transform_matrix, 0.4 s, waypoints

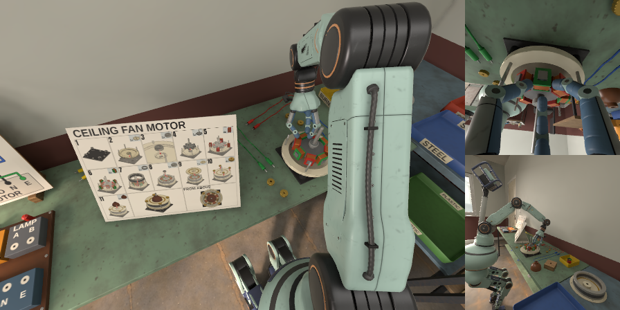R 361 -253 91, -49 3 -87, -36 -92 17, 33, tips 0 -27 147, 23 13 147, -17 9 146. Base. Head -25 55. Camera 46 179 623, 52 -24 -82, -42 -91 0
matrix: 0.798 -0.356 -0.486 0.361 -0.393 -0.919 0.028 -0.253 -0.457 0.169 -0.873 0.091; gripper: 0.033; thumb: 0.000 -0.027 0.147; index: 0.023 0.013 0.147; middle: -0.017 0.009 0.146
base: 0.000 0.000 0.000
head: -0.437 0.959

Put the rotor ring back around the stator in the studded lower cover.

matrix: 0.872 -0.383 -0.306 0.405 -0.396 -0.918 0.020 -0.252 -0.289 0.104 -0.952 0.177; gripper: 0.032; index: 0.023 0.013 0.146
head: -0.439 0.958
